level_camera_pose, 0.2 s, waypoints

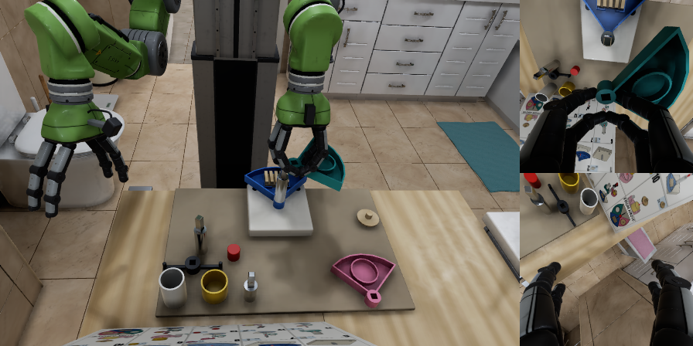R -271 445 414, -3 94 -34, -42 -32 -85, 126, tips 18 -74 147, 18 74 147, -18 74 147, -18 -74 147. L 100 444 492, 2 96 -26, 99 2 13, 21, tips 18 17 146, 18 -20 146, -18 -5 142, -18 5 142. Base. Camera 1497, 5 68 73, 100 -7 0
R432611354497594466458468415126t500500500i500500500m500500500r500500500 L525611373502596474599502513021t500500500i500500500m500500500r500500500 B500500500

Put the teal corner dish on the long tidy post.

L523612380498596472600502497007t500476489i500535482m500517490r500483490
